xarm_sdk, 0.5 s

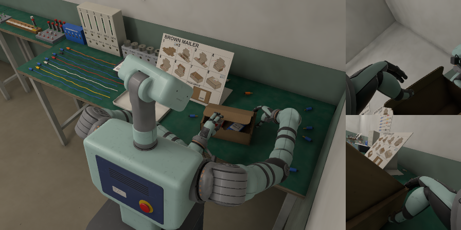R 649 -165 57, -9 52 -85, 85 49 21, 68, tips 13 -1 104, 18 80 105, 3 80 105. L 446 -65 175, 94 -17 -28, -29 -6 -95, 29, tips 13 -19 105, 18 -60 105, 3 -60 105. Base. Camera -354 -361 1037, 60 40 -70, 51 -86 -5
right.set_servo_cartesian([649.0, -165.2, 56.8, 166.1, -29.3, 126.9])
right.set_gripper_position(721)
right.move_thumb(12.6, -1.2, 104.2)
right.move_index(17.8, 80.0, 104.9)
right.move_middle(3.5, 79.5, 105.0)
left.set_servo_cartesian([446.3, -64.7, 175.4, -106.4, -5.9, -98.7])
left.set_gripper_position(302)
left.move_thumb(12.9, -18.6, 104.7)
left.move_index(17.9, -59.7, 105.4)
left.move_middle(3.3, -59.9, 105.3)
base.move(0.0, 0.0, 0.0)

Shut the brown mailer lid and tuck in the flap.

right.set_servo_cartesian([647.0, -167.8, 55.7, 166.1, -29.3, 126.9])
right.set_gripper_position(719)
right.move_thumb(12.6, -0.9, 104.3)
right.move_index(18.0, 80.6, 105.0)
right.move_middle(3.5, 79.7, 105.0)
left.set_servo_cartesian([469.4, -67.5, 167.1, -103.3, -4.8, -99.5])
left.set_gripper_position(159)
left.move_thumb(13.0, -25.2, 104.7)
left.move_index(17.9, -53.6, 105.4)
left.move_middle(3.3, -53.9, 105.3)
base.move(0.0, -0.1, 0.0)
